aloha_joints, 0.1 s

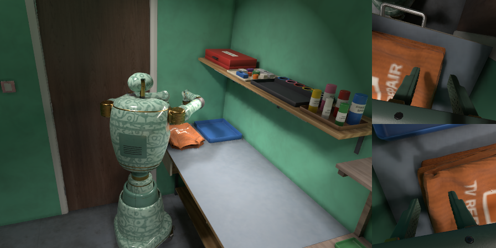R joints 100 26 -99 59 -118 105 59, 619 -235 130, -5 -3 -100, -87 -50 6, 46. L joints 96 -5 -90 58 124 -107 37, 531 -64 131, -5 -2 -100, 87 49 -6, 46. Torso joints 290. Base. Camera -1637 -507 1107, 90 11 -42, 14 -99 5
[1.670, -0.088, -1.575, 1.015, 2.169, -1.868, 0.643, 0.41, 1.747, 0.461, -1.719, 1.023, -2.064, 1.830, 1.031, 0.42, 0.290, 0.000, 0.000, 0.000]

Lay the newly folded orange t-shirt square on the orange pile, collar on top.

[1.679, -0.087, -1.576, 1.025, 2.175, -1.874, 0.654, 0.41, 1.754, 0.472, -1.718, 1.042, -2.066, 1.831, 1.039, 0.42, 0.290, 0.000, 0.000, 0.001]
